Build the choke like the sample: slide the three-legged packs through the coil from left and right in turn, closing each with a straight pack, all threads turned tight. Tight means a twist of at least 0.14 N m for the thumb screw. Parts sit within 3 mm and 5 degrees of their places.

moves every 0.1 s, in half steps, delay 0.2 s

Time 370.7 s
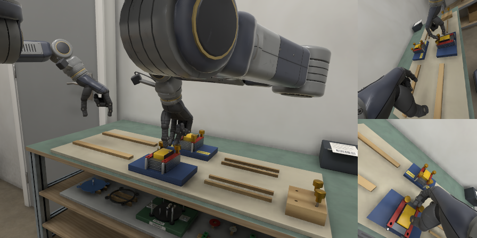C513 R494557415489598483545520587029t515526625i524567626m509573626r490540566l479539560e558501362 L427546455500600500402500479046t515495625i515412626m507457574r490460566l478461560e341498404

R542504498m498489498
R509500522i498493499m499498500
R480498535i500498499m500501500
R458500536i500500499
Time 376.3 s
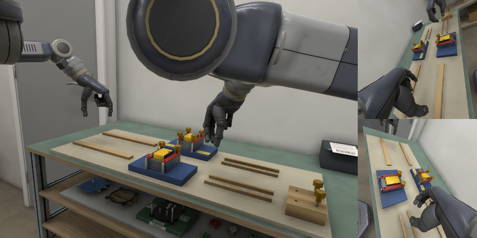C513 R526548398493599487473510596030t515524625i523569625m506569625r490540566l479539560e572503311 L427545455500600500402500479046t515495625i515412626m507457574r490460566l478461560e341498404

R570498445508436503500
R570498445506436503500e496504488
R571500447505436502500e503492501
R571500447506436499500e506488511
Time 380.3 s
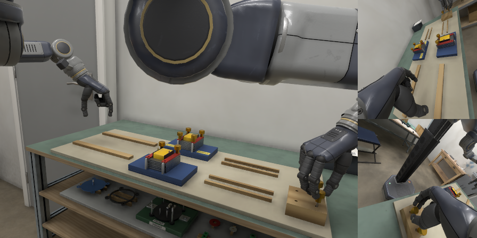C513 R577562362496600500402496479018t515531625i524564625m506563626r490540566l479539560e573497305 L428546455500600500402500479046t515495625i515412626m507457574r490460566l478461560e341499404

Rt500506498i500499499m500497498
Rt501515495i499496498m499494497r500501498l500500498
Rt502522492i499493497m499490496r500500497
Rt502522492i498491497m499489495r500500497l501500497
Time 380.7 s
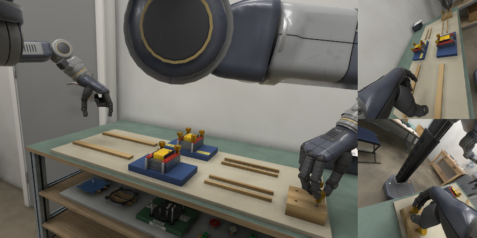C513 R577562362496600500402496479015t515532625i524561625m507560625r490540566l479539560e573497305 L428546455500600500402500479046t515495625i515412626m507457574r490460566l478461560e341499404

R499494498i498490497r500500497
R499488498r500500497l501501498
R499480498r500500497l500500498
R499472498t501514496i499493498m500493497r500500497l500500498
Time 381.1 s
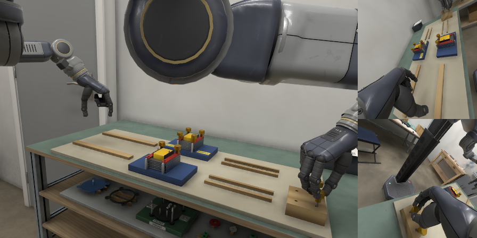C513 R577562362496600500402496479011t515535624i523562625m506560625r490540563l479540557e573497305 L428546455500600500402500479046t515495625i515412626m507457574r490460566l478461560e341499404

R500464500l500500498e502480504
R501458497r500501497l500501498e503464505 Le501500502
R501462497l500501498e502456508
R499468498e501468506
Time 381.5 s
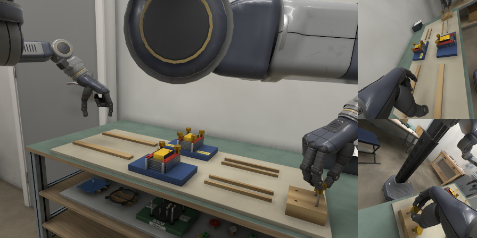C513 R577556362496600500402496479012t515534624i523562625m506560625r490540559l479540554e573494305 L428545455500600500402500479046t515495625i515412626m507457574r490460566l478461560e341499404

R500478500
R499488498501500502500t500514495r500501499l500501499
R499494498
hold
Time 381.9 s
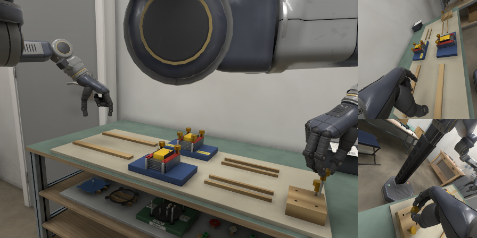C513 R577549362496600500402496479012t515534624i523562625m506560625r490541557l478541552e573487305 L427545455500600500402500479046t515495625i515412626m507457574r490460566l478461560e341499404

Rr499501499
hold
hold
R489498501500494500500
R477498508500488500500
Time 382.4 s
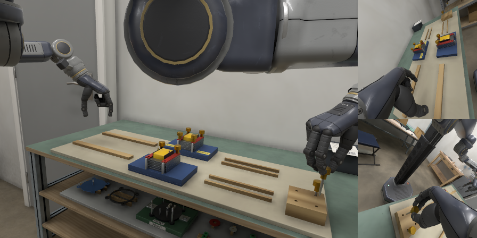C513 R577548362495600500402495479012t515534624i523562625m506560625r490542556l478542551e573487305 L428546455500600500402500479046t515495625i515412626m507457574r490460566l478461560e341499404

R459498517502480499500
R441498525502470499500e502490526
R421496535502458499500e502466551
R406494541502450499500e501466565
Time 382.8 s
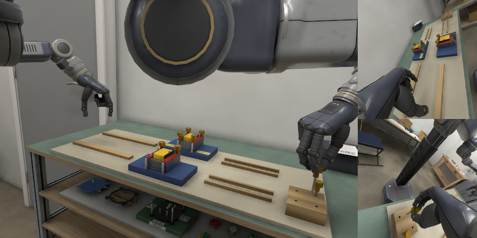C513 R573548365495600500405495470012t515534624i523562625m506560625r490542556l478542551e573488307 L428545455500600500402500479046t515495625i515412626m507457574r490460566l478461560e341499404

R398494543504446498500t500515495i499492498r500501500e499486575
R399494544504446498500t500517494i499491497m500491497e496496582
R401496543502448499500t501519493i499490497m500490496e490500589
R402496541502448499500t501520492e482500598
